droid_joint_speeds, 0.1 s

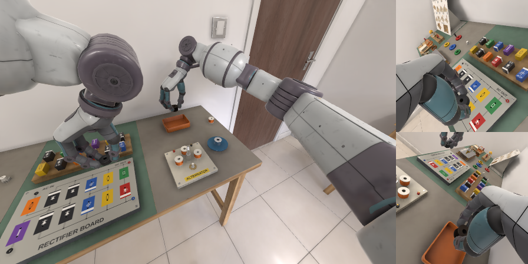R joints 120 33 -70 68 115 -92 -68, 839 -126 127, -1 1 -100, -29 96 1, 22, tips 22 37 153, 30 79 154, 5 80 154. L joints 165 30 -118 127 104 -102 164, 563 127 156, 1 0 -100, -19 -98 0, 20, tips 22 -35 153, 30 -77 154, 6 -75 154. Torso joints 291. Base. Head -20 39. Camera 255 -29 432, 73 -27 -63, -35 -94 0

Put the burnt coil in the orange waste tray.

[-0.09, -0.04, -0.01, -0.10, -0.05, 0.05, -0.12, 0.93, 0.000, 0.000, 0.000, 0.000, 0.000, 0.000, 0.000, 0.000, 0.000, 0.01, 0.00, 0.00, 0.01, 0.01, 0.00, 0.01, 0.95, 0.000, 0.000, 0.000, 0.000, 0.000, 0.000, 0.000, 0.000, 0.000, 0.000, 0.000, 0.000, 0.00, 0.00, 0.00]
